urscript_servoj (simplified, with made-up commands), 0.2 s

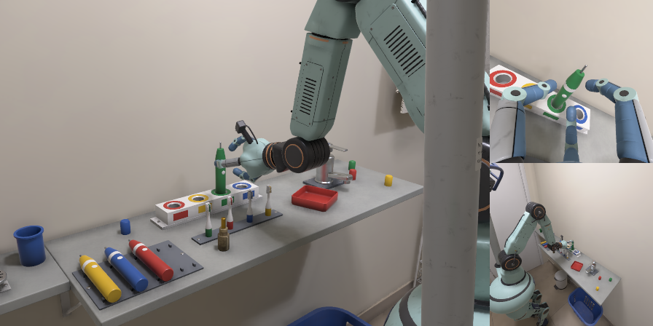R joints -2 27 136 -1 -63 91, 552 21 135, 95 5 -31, 5 -100 -2, 52, tips 0 -34 146, 29 17 146, -29 17 146. Torso joints 277. Base. Camera -253 635 466, 73 -60 -31, -63 -78 1
servoj([-0.0267, 0.4714, 2.3690, -0.0260, -1.0928, 1.5928])
rq_move(162)
set_thumb([0.000, -0.034, 0.146])
set_index([0.029, 0.017, 0.146])
set_middle([-0.029, 0.017, 0.146])
set_torso([0.277])
set_base([0.000, 0.000, 0.0000])

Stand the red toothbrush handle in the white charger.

servoj([-0.0618, 0.3271, 2.4350, -0.0163, -0.8933, 1.6381])
